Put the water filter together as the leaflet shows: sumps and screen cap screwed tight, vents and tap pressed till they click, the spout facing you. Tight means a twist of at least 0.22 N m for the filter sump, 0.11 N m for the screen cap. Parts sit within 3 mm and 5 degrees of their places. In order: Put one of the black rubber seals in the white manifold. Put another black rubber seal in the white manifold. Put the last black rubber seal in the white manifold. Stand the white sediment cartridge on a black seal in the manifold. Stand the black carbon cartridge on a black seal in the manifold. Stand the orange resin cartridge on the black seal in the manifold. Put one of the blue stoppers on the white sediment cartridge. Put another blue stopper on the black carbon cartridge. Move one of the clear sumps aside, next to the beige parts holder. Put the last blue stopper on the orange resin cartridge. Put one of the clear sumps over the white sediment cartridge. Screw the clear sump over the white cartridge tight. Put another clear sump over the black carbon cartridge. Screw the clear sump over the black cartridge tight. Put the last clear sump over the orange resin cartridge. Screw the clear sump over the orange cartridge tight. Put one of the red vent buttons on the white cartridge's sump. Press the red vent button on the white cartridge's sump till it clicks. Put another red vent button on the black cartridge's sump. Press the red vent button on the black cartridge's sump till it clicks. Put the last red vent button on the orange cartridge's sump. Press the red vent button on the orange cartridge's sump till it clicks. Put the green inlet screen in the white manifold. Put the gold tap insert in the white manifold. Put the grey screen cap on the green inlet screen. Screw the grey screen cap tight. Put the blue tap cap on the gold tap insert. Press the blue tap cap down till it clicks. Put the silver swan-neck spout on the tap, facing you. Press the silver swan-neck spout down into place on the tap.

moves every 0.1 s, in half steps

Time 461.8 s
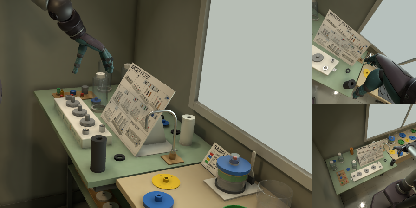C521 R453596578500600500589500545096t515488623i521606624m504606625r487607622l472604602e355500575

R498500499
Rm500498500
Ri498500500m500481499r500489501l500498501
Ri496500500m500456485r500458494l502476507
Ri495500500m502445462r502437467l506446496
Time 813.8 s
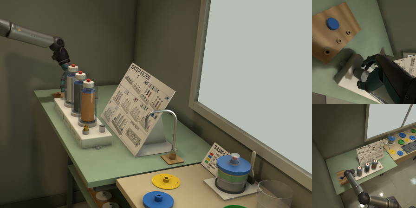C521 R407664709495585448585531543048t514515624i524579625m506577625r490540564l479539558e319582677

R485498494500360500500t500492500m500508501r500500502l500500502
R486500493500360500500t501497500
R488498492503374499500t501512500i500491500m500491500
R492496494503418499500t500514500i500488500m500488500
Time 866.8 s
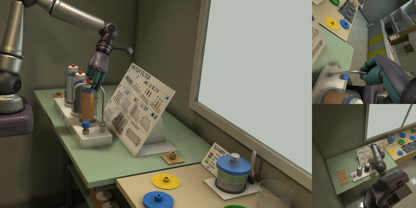C521 R451625619470595494512497401000t515541624i524549625m506549625r490543556l478542551e378545643

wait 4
R499498497500498500500t501504499i499498499m500498499
Rt499500500i500499500m500499500
Rt500498500i500502500m500502500
R497498496501498498500t500496500i500504500m500504500
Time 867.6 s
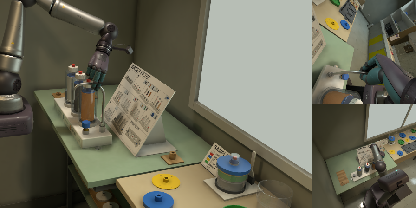C521 R451625619470595493513497401000t515540624i524550625m506549625r490543556l478542551e377545642

R491490495505486487500t500490500i500512500m500513500r500499502l500499501
R486482493508472475500t500485500i500515501m500518500r500498506l501498505
R479478489511464470500t500488500i500514500m500515500r500499504l500499503
R478484486513464471500i500509500l501498504
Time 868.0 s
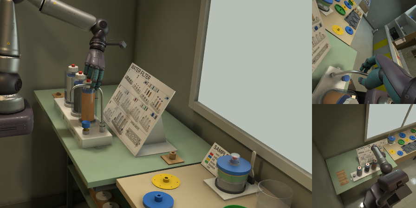C521 R450623618482598494525499403024t515527624i524565626m506567625r490541560l478540555e369540627

R481488488512466472500r500499505l501498503
R483490489512472477500r500499505e489510309
R485490490510478480500t500504500i500497500m501496500r500499505l500500503e487518357
R488492492506486488500t501506499i499498499m500498499r500500502
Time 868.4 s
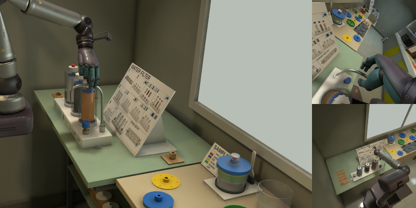C521 R447621617496600498541500409030t515524624i524569625m506569625r490540565l479538558e365540594

Rt500503500i500497500m500497500
Rt501505499i499497499m500498499
Rt500499501i500499501m500499501
Rt500503500i500499500m500498500
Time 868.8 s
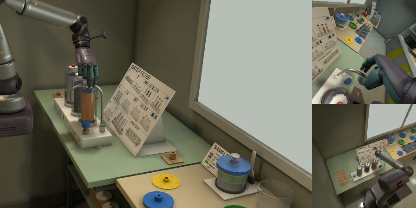C521 R446621616500600500545500411021t515530624i523565625m506565625r490540566l478539559e364541589

Rt500501501i500499501m500498501
Rt500502500i500498500m500499500
R498500499500498500500t500509498i499495499m500495499r500500498l501500499e494498508
Rt500503499i500498499m500498499r500501500l501500500e492498512
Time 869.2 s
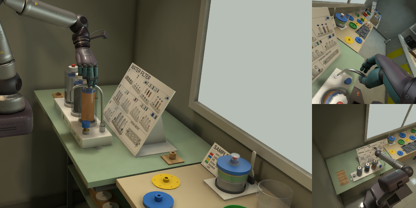C521 R446621616500600500546500411012t515535623i523562625m506562625r490540565l479539559e364541589

R498500499500500500500t500508498i500496499m500496499r500500499l500500499
Rt500498500i500501500m500500501r500500501l500500501
R501500498500500500500t500503499i500498500m500498499r500500499l500500499
Rt501509497i499495499m500495498r500500497l501501498
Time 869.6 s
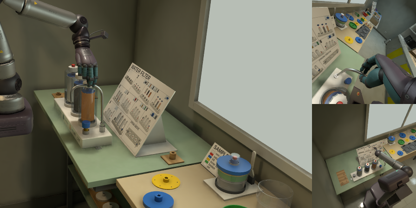C521 R446621616500600500546500411008t515537623i523560625m506560624r490540565l479539558e363541590

Rt502515495i499492498m500492497
Rr500500497l501501497
Rt501513495i499493497m499493497r500500497
Rt501513495m499493497l500500498
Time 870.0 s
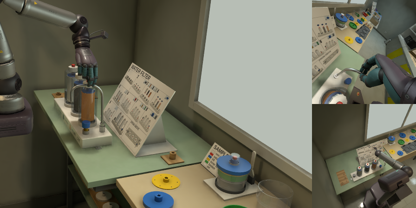C521 R446621616500600500546500411004t516540622i523558624m506558624r490540561l479540555e363541591

R498500499500502500500r500500497l500500498
Ri499493498l500500498
Rr500501497l500501498
Rt501509497i500496499m500495498
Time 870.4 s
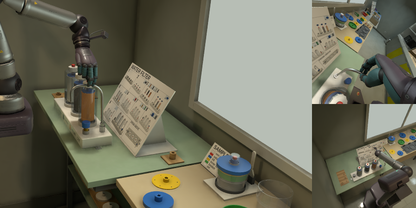C521 R446621616500600500545500411003t515540622i523558624m506558624r490540558l479540553e363541591

Rt500503500i500499500m500498500r499502499
Rt500501500m500499500r499501501l500500501
R500500500i500499500r500500503l500499502
R504498502t500504499i500498500m500497499l500499502
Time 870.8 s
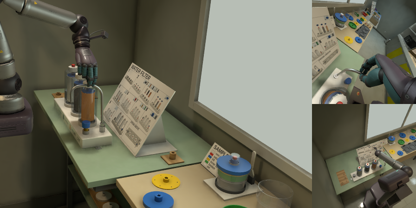C521 R446620616500600500545500411006t515538623i523559625m506558625r490541559l478540554e363541591

R507498504r500500502l501499502
R512496504
R511496505t501505499i500498499r500500501
R509498505
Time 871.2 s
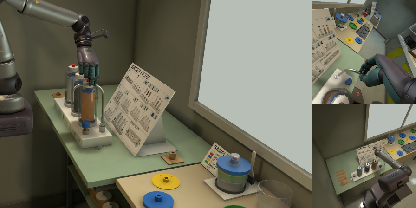C521 R448620617500600500545500411005t515539624i524558625m506558625r490541561l479540555e363540593

Rm500497499
R503502499
R501504498
R499506497
hold
